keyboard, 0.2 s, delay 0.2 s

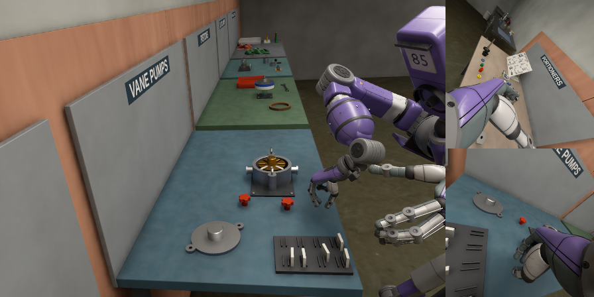R 269 599 863, 0 100 1, -78 0 62, 14, tips 15 32 124, 24 61 126, 6 61 125, -10 40 66. L 226 301 443, -92 22 31, 25 -29 92, 96, tips 15 12 123, 21 -106 124, 4 -106 125, -13 -107 122. Base. Camera 698, -3 42 91, 100 6 0

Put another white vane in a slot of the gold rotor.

R> d6 f2 s22 q8
